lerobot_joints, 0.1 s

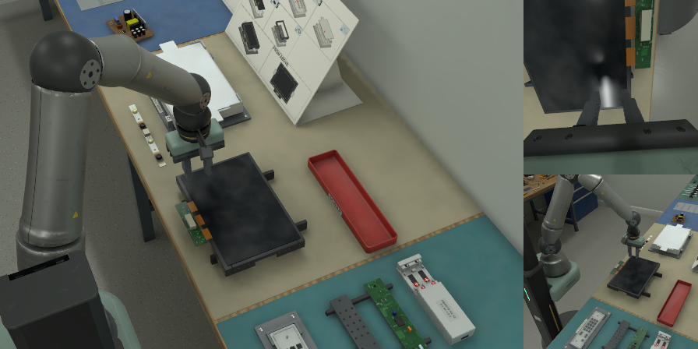R joints 44 21 -12 119 7 41 -60, 294 -350 89, 1 0 -100, 0 100 0, 32. Torso joints 426. Base. Camera -701 -29 1220, 61 -29 -74, -43 -90 0
{"j1.pos": 44.0, "j2.pos": 20.5, "j3.pos": -11.8, "j4.pos": 118.8, "j5.pos": 6.8, "j6.pos": 40.8, "j7.pos": -60.3, "grip.pos": 29, "t1.pos": 425.6, "forward.pos": 0.0, "left.pos": 0.0, "turn_left.pos": 0.0}

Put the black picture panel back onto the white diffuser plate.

{"j1.pos": 45.3, "j2.pos": 15.1, "j3.pos": -12.9, "j4.pos": 127.2, "j5.pos": 5.5, "j6.pos": 38.2, "j7.pos": -62.3, "grip.pos": 26, "t1.pos": 425.6, "forward.pos": 0.1, "left.pos": 0.0, "turn_left.pos": 0.0}
